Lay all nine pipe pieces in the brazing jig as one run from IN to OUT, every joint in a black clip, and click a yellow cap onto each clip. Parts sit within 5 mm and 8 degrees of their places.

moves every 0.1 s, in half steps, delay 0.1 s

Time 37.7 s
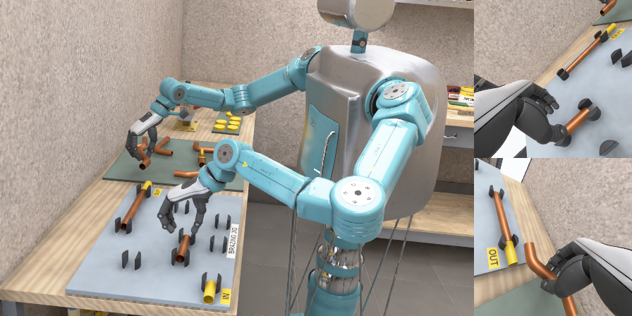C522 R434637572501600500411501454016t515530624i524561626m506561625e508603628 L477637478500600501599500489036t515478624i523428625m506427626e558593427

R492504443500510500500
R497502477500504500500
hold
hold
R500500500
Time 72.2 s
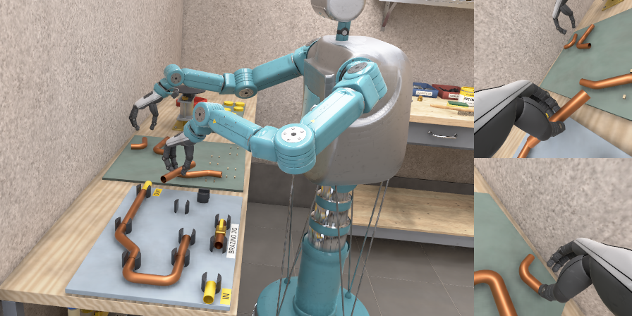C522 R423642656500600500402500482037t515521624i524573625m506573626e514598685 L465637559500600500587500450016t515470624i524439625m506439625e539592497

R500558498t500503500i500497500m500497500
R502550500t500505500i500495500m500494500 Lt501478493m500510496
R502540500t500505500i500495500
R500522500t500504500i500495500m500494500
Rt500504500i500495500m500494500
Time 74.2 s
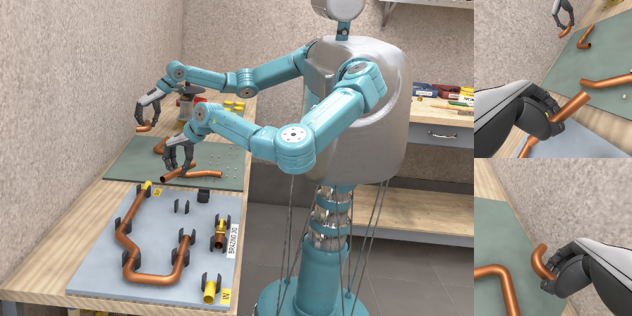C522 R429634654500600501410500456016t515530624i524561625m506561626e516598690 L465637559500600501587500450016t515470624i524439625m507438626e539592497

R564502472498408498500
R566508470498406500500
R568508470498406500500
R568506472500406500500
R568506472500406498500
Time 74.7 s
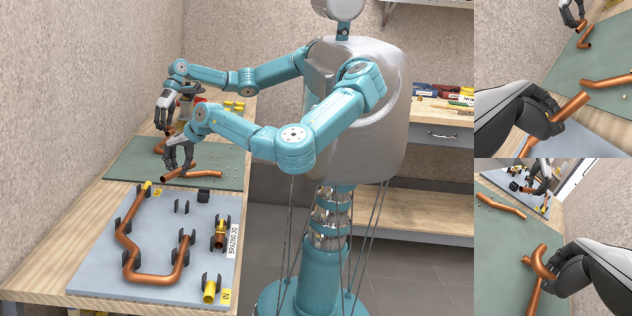C522 R446635647499600500473500404016t515530624i524561625m506561626e516597692 L465637559500600500587500450016t515470624i524439625m507438626e539592497

R568506470500406498500
R568506470498406498500
R568506470500406498500
R568506470500408498500
R566506470500408498500e484484469
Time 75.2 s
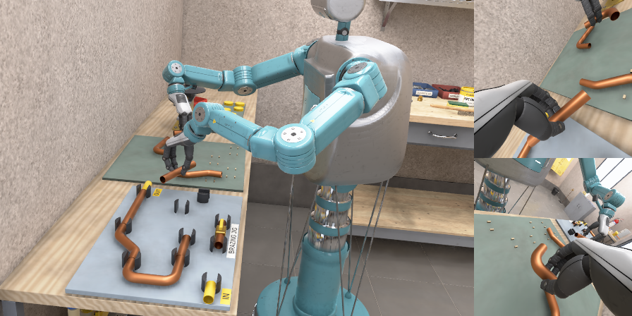C522 R464636639499600500553501415016t515530624i524561625m506561626e512595684 L465637559500600500587500450016t515470624i524439625m507438626e539592497

R558504474500418498500e483476479
R545504481500438498500e485474489
R529504488500462498500e490482495
R512502497500482498500e496490498
hold
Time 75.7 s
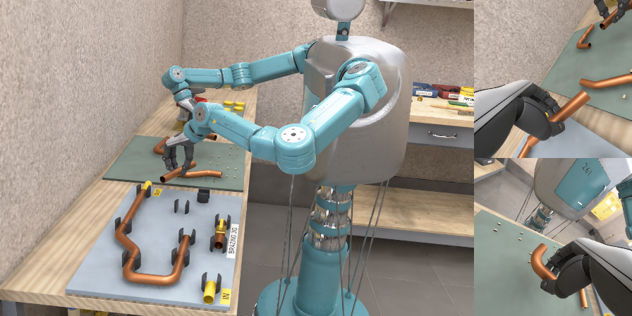C522 R474637635500600500587500450016t515530624i524561625m506561626e509590681 L465638559500600500587500450016t515470624i524439625m507438626e539592497

hold
hold
Lt504478493
hold
L500498500
hold
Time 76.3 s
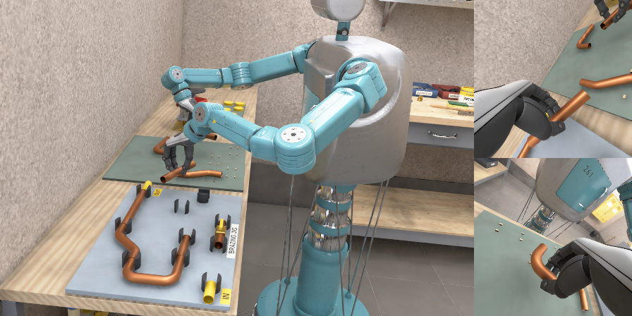C522 R474637635500600500587500450016t515530624i524561625m506561626e509590681 L465637559500600500587500450016t516470624i524439626m507439626e539592497

Rt501522492
hold
hold
B501502503
B503508514
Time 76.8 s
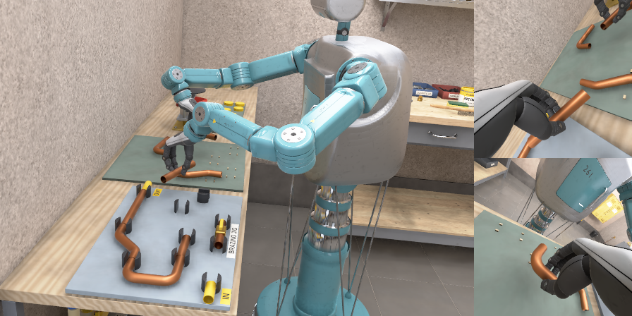C522 R474637635500600500587500450016t515530624i524561625m506561626e509590680 L465637559500600500587500451016t516470624i524439626m507439626e539592496

B506517530
R500498494 B509526545
B511533556
B512538564
B513541569
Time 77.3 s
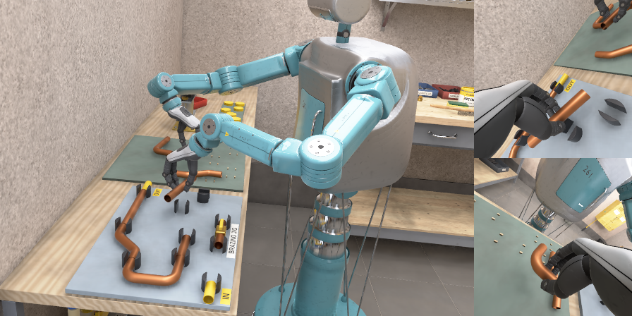C522 R468637597500600500594500467016t515530624i524561625m506561626e494590648 L473637521500600500594500467016t516470624i524439626m507439626e556592473

L500500498 B513541570
B513539567
B512535560
B510529549
R501500503 B507521536
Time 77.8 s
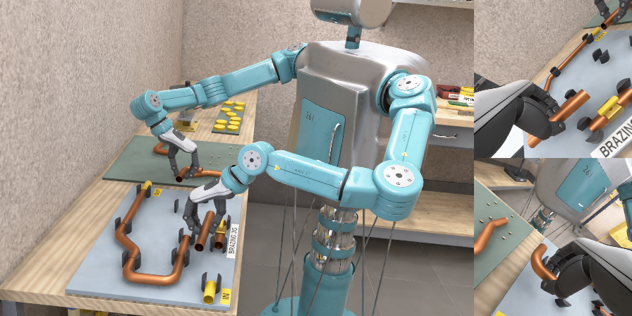C522 R470637545500600501600500490016t515530624i524561625m506561626e484590601 L493638472500600501600500490016t516470624i524439626m507439626e586592445

B504512522
hold
hold
hold
hold
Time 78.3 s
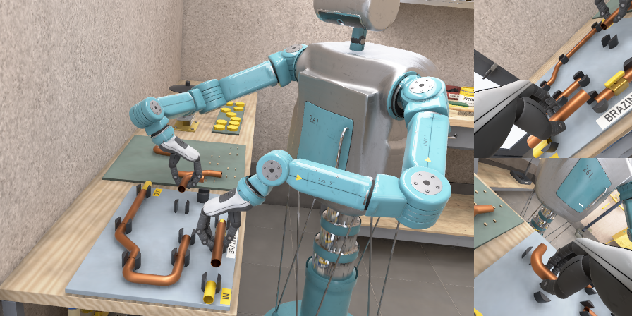C522 R472637538500600500600500494016t515530624i524561625m506561626e483590594 L498637466500600500600500494016t516470624i524439626m507439626e591592442

hold
hold
hold
R500518504495498497500 L497514505492502498500
R500538507492498493500e500506512 L493530508484506495500t502478492
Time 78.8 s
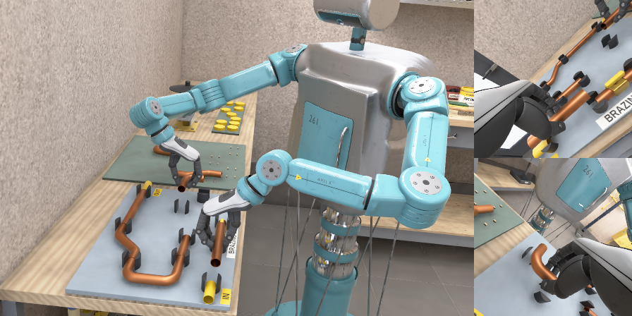C522 R472638537501600499600499494016t515530624i524561625m506561626e483590594 L497638465500600498600500493016t516470624i524439626m507439626e591592442

R499550509492498493500e502508508 L492538509485506494500
R499550506 L496538507490504497500
R502546501 L500532504
R503536499 L501526505
R500520500 L501520503505500499500
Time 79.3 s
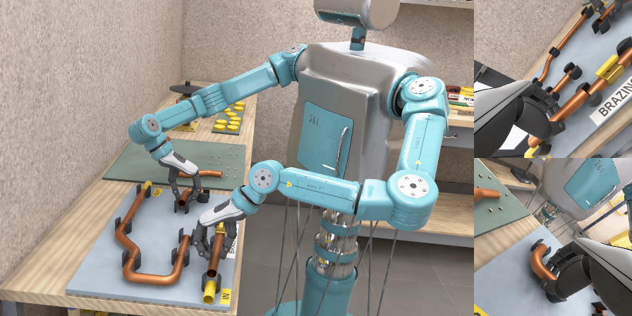C522 R472650538504600496600496495016t515530624i524561625m506561626e485593594 L497647467503600491599496490016t516470624i524439626m507439626e588595445

L500520500513500498500
R500500500 L500518496516500500500
L500514496516500500500
L499508497
L500502500504500500500
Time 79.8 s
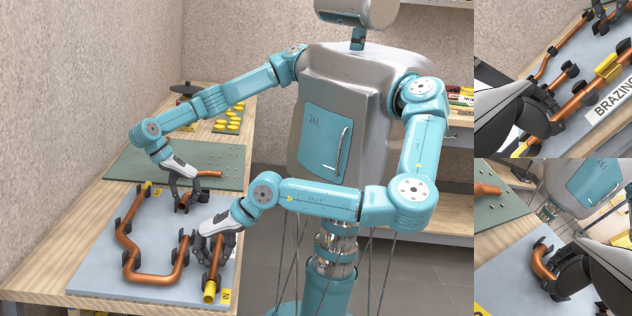C522 R472651538504600496600496495016t515530624i524561625m506561626e485594594 L497652467504600502599497490016t516470624i524439626m507439626e589597446

hold
L500498500500500500500
hold
R500502500498500499500t500511497i499494498m500494498 L498502499t501489497i499506498m499505498
R500504500t501500500i500499500m500499500 L499502497502502501500t500499500i500501500m500501500
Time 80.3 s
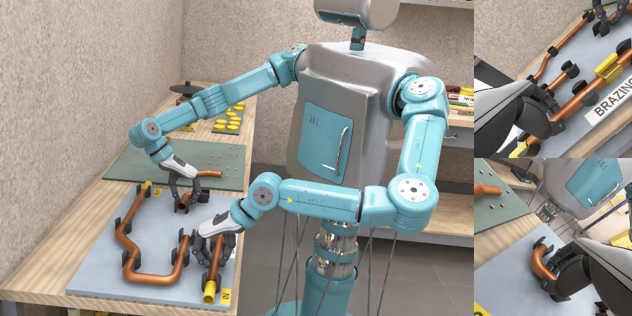C522 R472651538504600496600496495016t515530624i524561625m506561626e485594594 L497652467504600503599497490016t516470624i524439626m507439626e589597446

R500504500499502497500t500499500i500501500m500501500 L500502496t500501500i500499500m500499500
Rt500499500i500502500m500502500 L500502496503500499500t500501500i500498500m500498500
R500500500t500499500i500503500m500502500 Lt500501500i500498500m500497500
Rt500498500i500503500m500503500 Lt500502500i500497500m500497500
R500486500t500492500i500508500m500509499 L500488500t500508500i500492500m500490500
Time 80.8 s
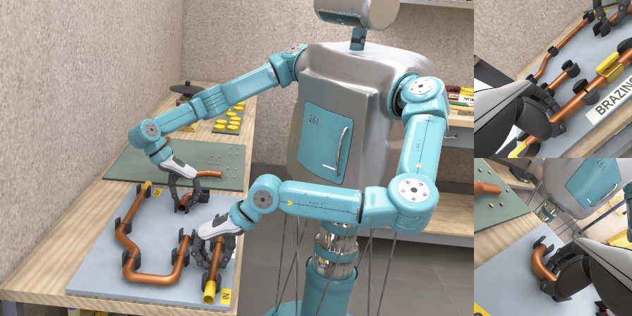C522 R472652538505600495600495495022t515527624i525565625m506564626e485594594 L496652466504600504599497490022t516473625i524435626m507436626e589597446

R500460500t500494500 L500464500i500492500m500489500
R496434500500504500500i499506500 L498438503500502500500t499504500m500493500
R490416501500512500500 L496420511500504500500m500499500
R478426501503534499500 L489426531499514502500
R461456500504564498500 L478452561499526502500
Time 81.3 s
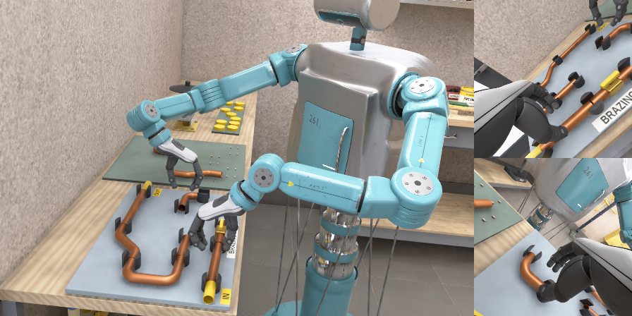C522 R470636538504600495598495483036t515521624i524572625m506572625e482590599 L495637469503600504599498485037t515479625i524428626m507427626e587592444

R444484500505586496500e492498553 L468482588498536503500e448494523
R436500503505598496500e496504563 L462502603498544503500
R435504502505602499500e502508565 L460508609498546503500
R435506502505604499500e506512566 L462512610498546503500
R435506502504604498500e508510562 L467510597498542503500
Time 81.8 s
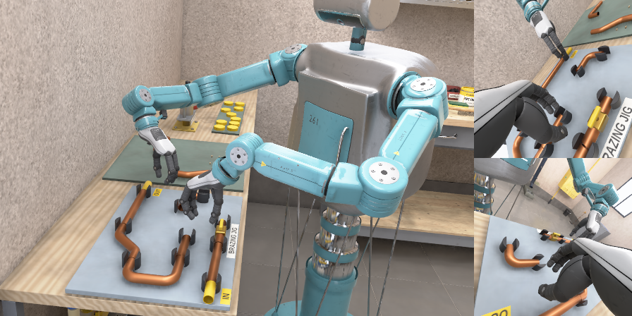C522 R454634538503600497551496414036t515521624i524572625m506572625e481590613 L486636495501600501586499449036t515479625i524428626m507427626e571592453

R435506502503604499500 L473508575499532502500
R436506500504604500500 L483504546499520502500
R436506500504604500500 L493502519
R436508500503606502500
R436508500503606502500
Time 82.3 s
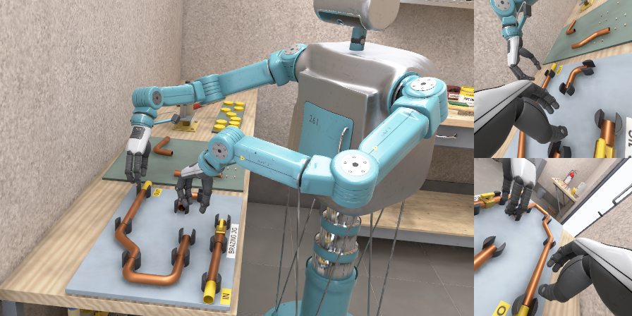C522 R437636539502600499460500409036t515521624i524572625m506572625e483591622 L482637506500600500577500436036t515479625i524428626m507427626e564592459

R436508500502604501500
R434506499503604502500
R441506498502592504500
R454504499502572504500 L500500500
R472502500502546504500
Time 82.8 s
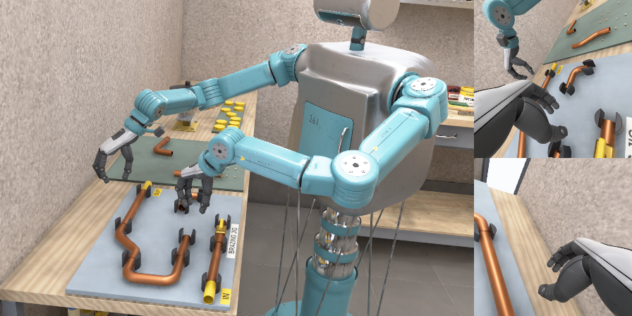C522 R421637538501600499405501469036t515521624i524572625m506572625e482593610 L482637506500600500577500436036t515479625i524428626m507427626e564592459

R488500500503522502500
hold
hold
hold
B499498496
B495494485
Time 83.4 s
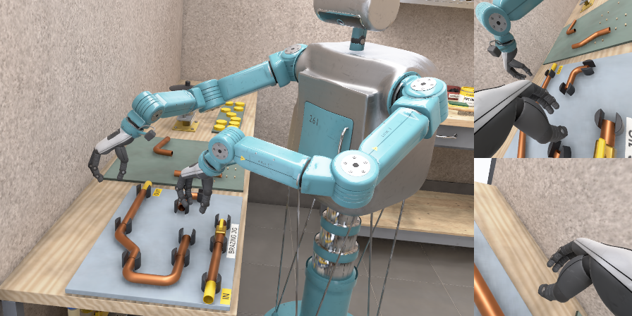C522 R420637539500600500402500478036t515521624i524572625m506572625e483593607 L482637506500600500577500436036t515479625i524428626m507427626e563592460

B490489470
R500500504 B485484456
B481480444
B478477436
B477476431
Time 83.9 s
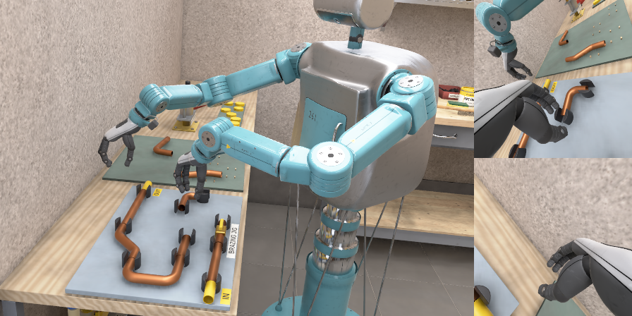C522 R420637576500600500400500494036t515521624i524572625m506572625e495593639 L476637535500600500566500425036t515479625i524428626m507427626e548592479

B476476431
B477477434
B480479441
B484483451
B488488464
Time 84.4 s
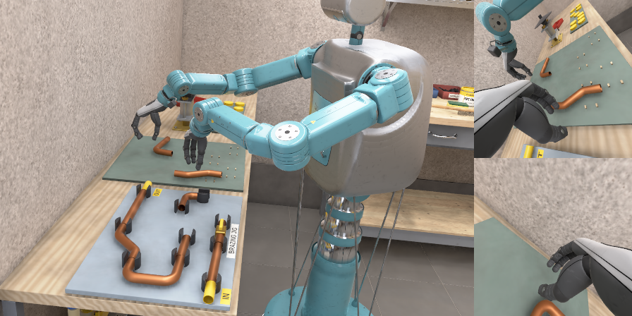C522 R433637636500600500402500518036t515521624i524572625m506572625e519593677 L477637582500600499546499411036t515479625i524428626m507427626e533592509

B493493479
hold
hold
hold
hold
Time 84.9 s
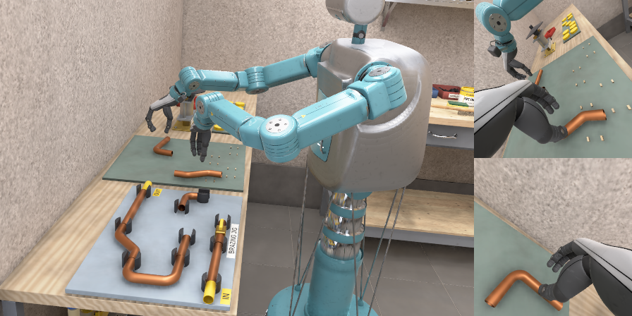C522 R437637648500600500403500523036t515521624i524572625m506572625e524593681 L478637591500600500541500409036t515479625i524428626m507427626e532592514

hold
R502522502 L500522502
R502544504 L500544502
R502558504 L502558504
R502558504t500504500i500497500m500497500 L502558502t500496500i500505500m500504500
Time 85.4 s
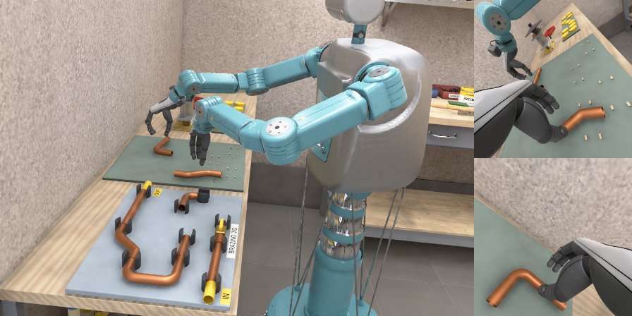C522 R438643649500600500403500523036t515521624i524572625m506572625e525595681 L478643592500600500541500409036t515479625i524428626m507427626e533596515

R502552500t500506500i500495500m500495500 L500550502t500493500i500507500m500506500
R500540500 L500538500i500507500m500506500
R500522502t500505500i500495500m500495500 L500522500t500494500i500507500m500506500
Rt500504500i500495500m500495500 L500508500t500495500i500507500m500506500
Rt500504500i500495500m500495500 Lt500495500i500507500m500506500
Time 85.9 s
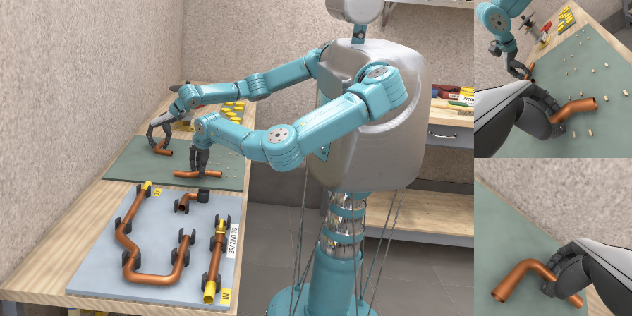C522 R438653649500600500403500523024t515528624i524566625m506566625e526599679 L479653592500600500541500409021t515471625i524436626m507435626e534599517

Rt500504500i500495500m500495500 Lt500500499i500502499m500506499
Rt500499500i500497500m500501500 Lt501493498i499505498m499503498
Rt501508498i500497499m500497499 Lt502483495i498508497m499505497
Rt501517495i499493498m500493497 Lt503475492i498511496m499508496
Rt502523492i498490496m499490495 Lt503475492i498512496m499510496
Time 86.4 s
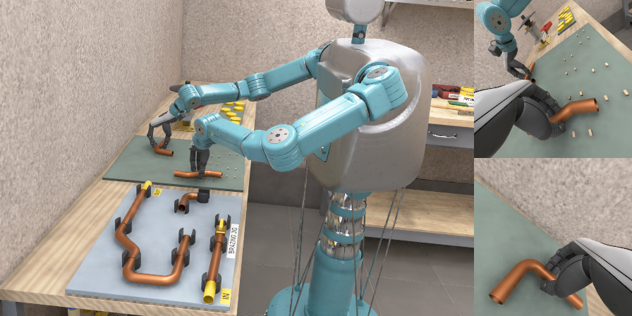C522 R438653649500600500403500523018t515530624i524563626m506563625e526599679 L479653592500600500541500409017t515470625i524439626m506438625e534599517

hold
Rt502522492i498489496m499489495 Lt502477492
Rm500489496 Li498513496
R500498498
hold
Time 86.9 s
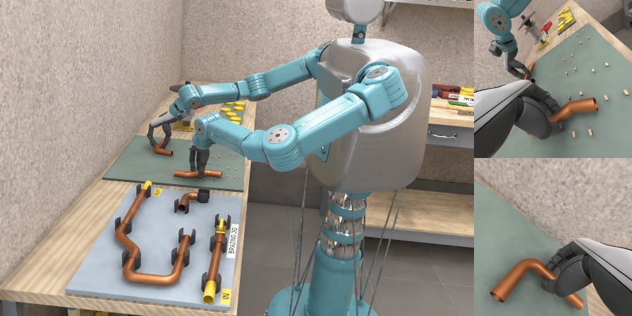C522 R438653649500600500403500523016t515531624i523563625m506562625e526599679 L479653592500600500541500409016t515470625i524439626m506438625e534599517

R498498498
hold
hold
hold
R500474500 L500474498
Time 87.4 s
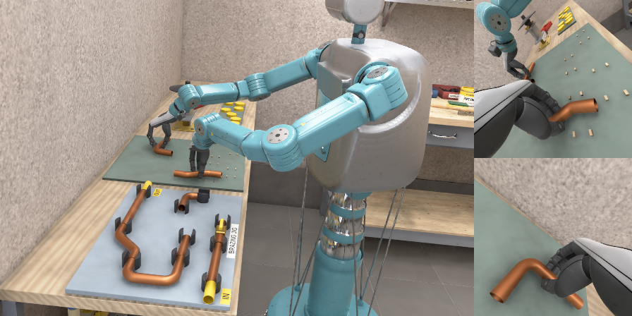C522 R438653649500600500403500523016t515531624i523562625m507562625e526598679 L479653592500600500541500409016t514470624i524439626m506438625e534599517

R502448500 L500448498
R502424500500496500500 L498424496500498500500
R508418497500488500500 L501420490500494500500
R521428487500466500500e505472542 L498430464500478500500
R539454479500442498500 L496454434500462500500
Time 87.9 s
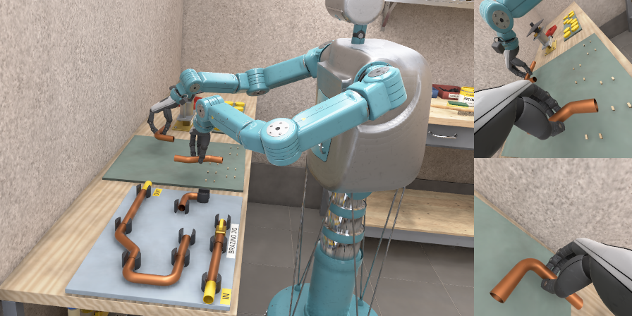C522 R440636648500600500401500512016t515531624i523562625m507562625e526593685 L478636589500600500547500412016t514470624i524439626m506438625e533593511

R552478469500422498500 L496478412500448500500e529490426
R559496464500410500500 L495496399500440500500
R561504464498406500500 L495506393500438500500
R563506464498406498500 L495506391500438500500
R563506462498404498500 L495506393500438500500
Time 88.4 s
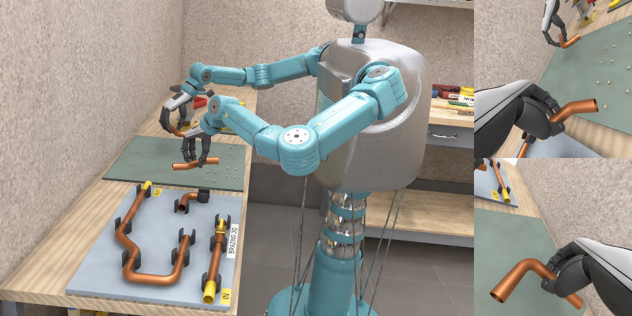C522 R455634639500600501421500439016t515531624i523562625m507562625e531591696 L477634563500600500585500447016t514470624i524439626m506438625e543593493

R561506462498404500500 L493506393500436500500
R561506464498404500500 L493504393500436500500
R561504462500404500500 L495504393500436498500
R561504460500404500500 L495506393500438498500e528492470
R563506462500404498500 L493506391500438500500e524492474
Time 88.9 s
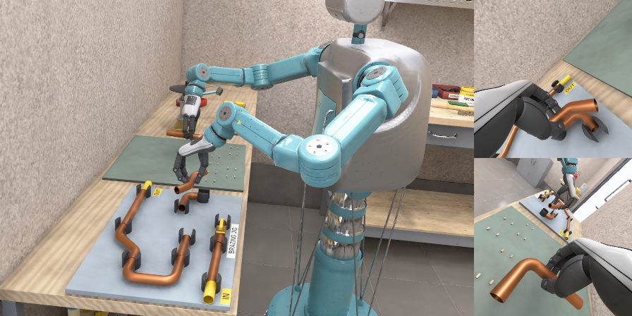C522 R471635630499600500495500400016t515531624i523562625m507562625e529592692 L476635534500600501600500502016t514470624i524439626m506438625e553593483

R563506462500404498500 L495506393498438500500e521494479
R561504462500404498500 L497506400498440500500e515498485
R563506462500406498500 L495502418500452500500
R559506464500410498500 L496502442500466500500
R548504471500426498500 L498500470498482500500
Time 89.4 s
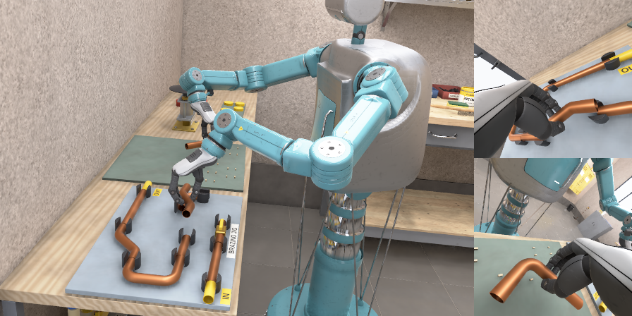C522 R487636620500600500572500431016t515531624i523562625m507562625e522592678 L475637511500600501588500547016t514470624i524439626m506438625e557592479

R533502480500448500500
R519502489502472500500
L500500502500500500500
hold
hold
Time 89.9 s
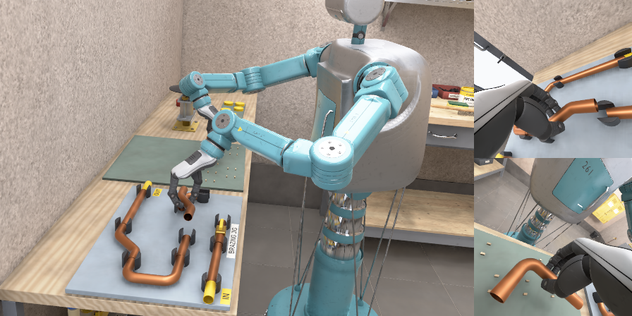C522 R492637618500600500587500451016t515531624i523562625m507562625e520591673 L475637510500600500587500550016t514470624i524439626m506438625e557592479

L500514504492498503500
L498530506484496505500
L500540506486496505500
L500540504490496503500
L500534504
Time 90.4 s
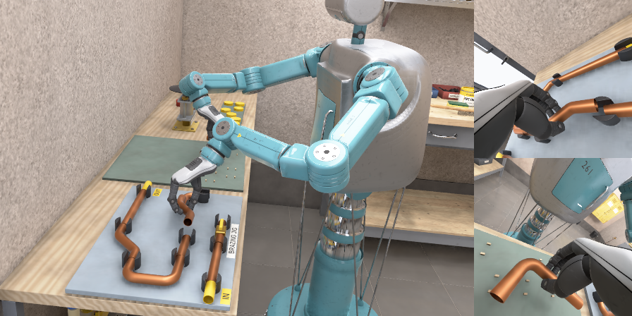C522 R492637618500600500587500450016t515531624i523562625m507562625e520591673 L475643510497600491585507552016t514470624i524439626m506438625e556595482

L500526506
L500520504506500500500
L500518500512500499500
L500516496516500499500
L500514496516500499500
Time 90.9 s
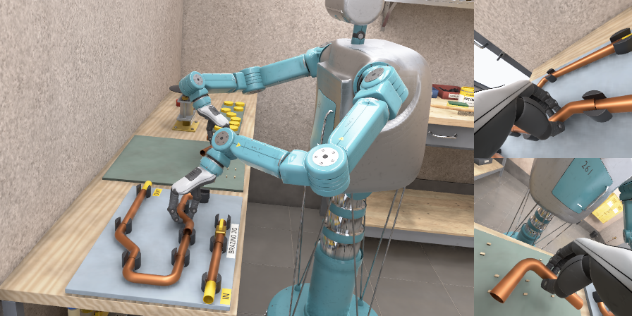C522 R492637618500600500587500450016t515531624i523562625m507562625e520591673 L475650511498600497585504553016t514470624i524439626m506438625e557598483

L500508498510500499500
hold
hold
L500502498t502482495i498510497m500508497
L502502496502500500500t501494499i499504499m500503499
L502502496t500501500i500499500m500499500
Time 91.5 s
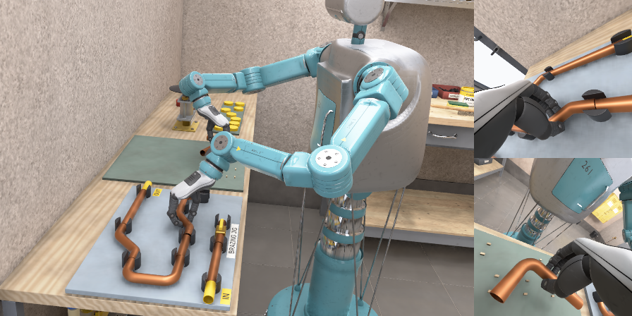C522 R492637618500600500587500450016t515531624i523562625m507562625e520591673 L475651511498600501585501553016t514470625i524439626m506438626e558598482

Lt500501500
Lt500501500i500498500m500498500
L500496500t500502500i500498500m500498500
L500472500t500505499i500493499m500494499
L500446500498500500500t501508499i500490499m500492499e493474489
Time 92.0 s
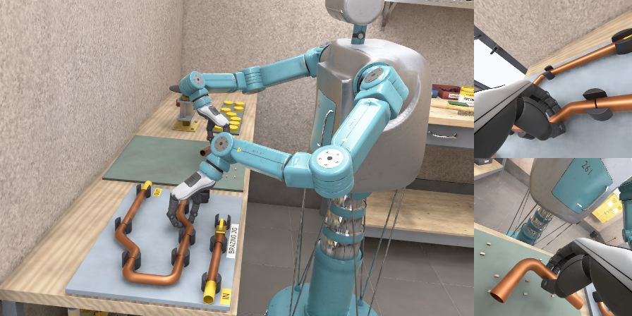C522 R492637618500600500587500450016t515531624i523562625m507562625e520591673 L475651510498600502585500553022t514473625i524436626m506435626e558598481

L500432500t501505500i500492500m500493500
L500434500i500496500
L500458500
hold
L500498500500500498500
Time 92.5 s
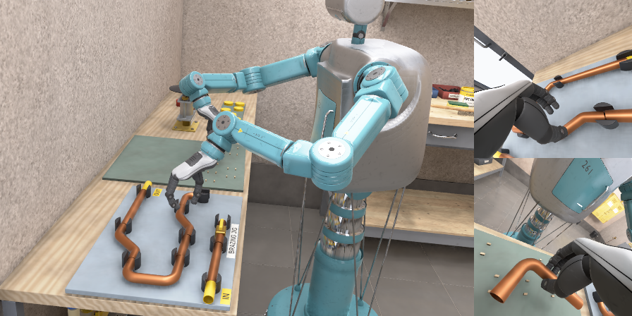C522 R492637618500600500587500450016t515531624i523562625m507562625e520591673 L475637510498600501585501553037t515479625i524427626m506428625e557592480

hold
hold
B500502504
B500507515
B501514529
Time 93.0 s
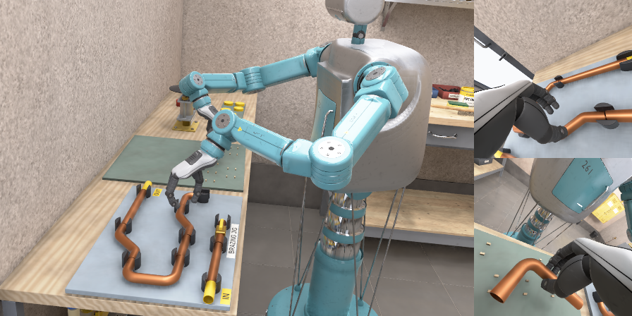C522 R492637617500600500587500451016t515531624i523562625m507562625e520591672 L475637510499600501585500553037t515479625i524427626m506427626e557592479

R500498496 B501522544
B500528556
B500531564
B500533568
B499534569
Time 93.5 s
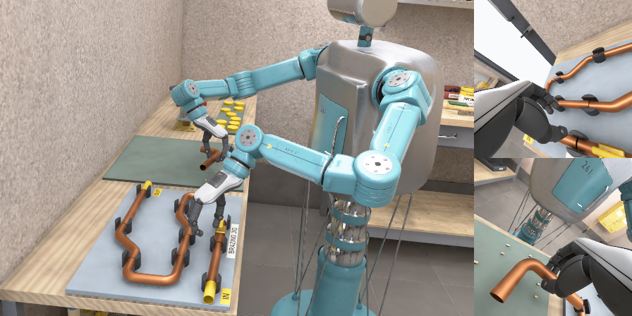C522 R492637579500600500595500469016t515531624i523562625m507562625e507591634 L497637471499600501572500569037t515479625i524427626m506427626e587592455

B499533567
B500529561
B500524550
B500518538
B500511523
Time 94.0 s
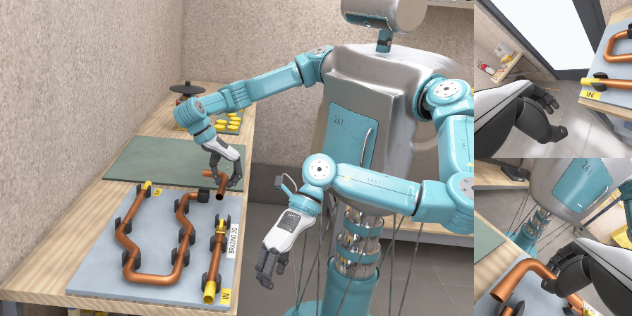C522 R501637537500600501600500492016t515531624i523562625m507562625e503591597 L531637433498600501555500584037t515479625i524427626m506427626e620592439

B500504509
R498500503498500499500
hold
hold
hold
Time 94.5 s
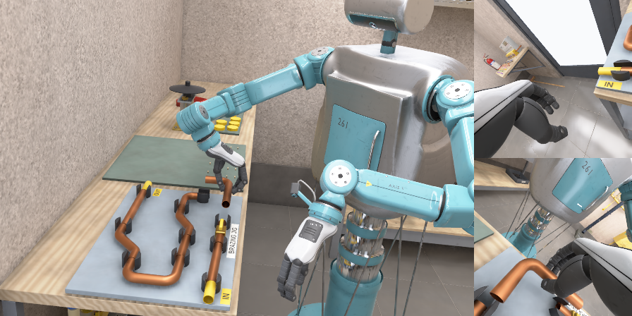C522 R503637533500600500600500494016t515531624i523562625m507562625e503591595 L535637430498600501553500585037t515479625i524427626m506427626e622592438

R499520506
R496540511501502503500
R497552510
R500550504
R502544501
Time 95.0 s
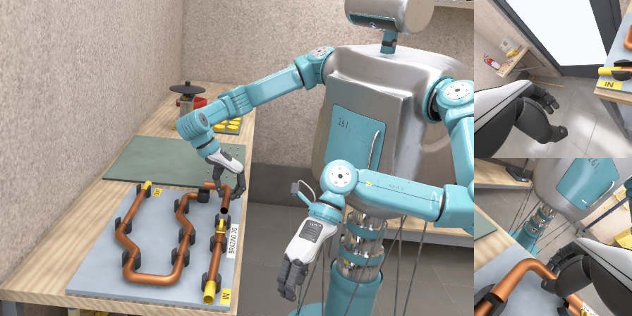C522 R502645534499600500600501493016t515531624i523562625m507562625e505595596 L536637429498600501553500585037t515479625i524427626m506427626e622592438

R500534500
R500520500
hold
hold
hold
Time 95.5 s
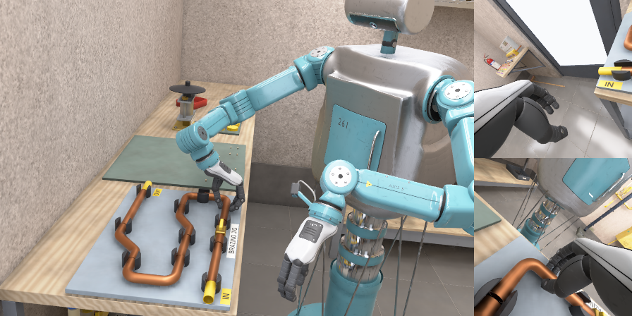C522 R502651534499600500600501493016t515531624i523562625m507562625e506597595 L536637429498600501553500585037t515479625i524427626m506427626e622592438

Rt501521493i499489497
hold
R499500502
hold
hold
hold
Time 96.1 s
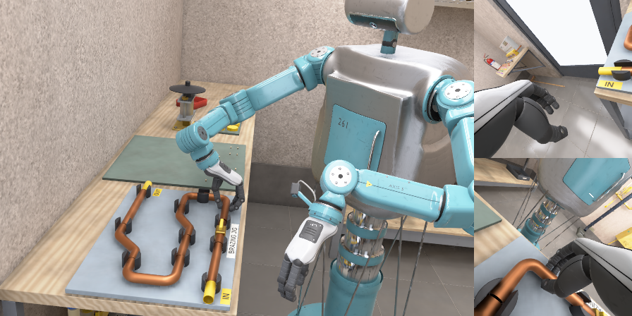C522 R502651535499600500600501493016t515531624i524562625m507562625e506597596 L536637429498600501553500585037t515479625i524427626m506427626e622592438

R502500501504500500500t500511497i499495499m499494498 L496500523500504500500t500504500i500496500m501496500
R502502501506500501500t500501500i500499500m500499500 L492500549500510500500t500510500i500490500m501490500
Rt500499500i500501500m500501500 L485500581500516500500t500512500i500488500m500488500
R500502500502500501500t500499500i500502500m500502500 L481500604500522500500
Rt500499500i500503500m500503500 L480500618498524499500
